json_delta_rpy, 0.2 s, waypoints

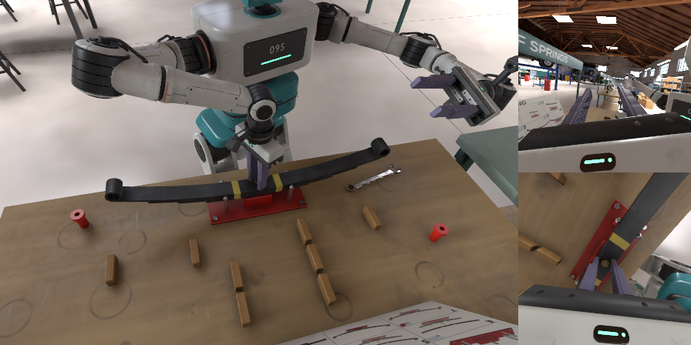R 344 -179 89, -1 1 -100, -99 -11 1, 28. L 546 82 392, -13 -96 25, -94 20 27, 62. Base. Camera 795 -484 743, -54 37 -75, 54 84 3

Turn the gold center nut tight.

{"right": {"position": {"x": 1.4, "y": -4.9, "z": 0.1}, "rotation": {"roll": -0.2, "pitch": 0.0, "yaw": 48.8}}, "left": {"position": {"x": 0.2, "y": 0.0, "z": 0.2}, "rotation": {"roll": 0.8, "pitch": -0.2, "yaw": 0.2}}}
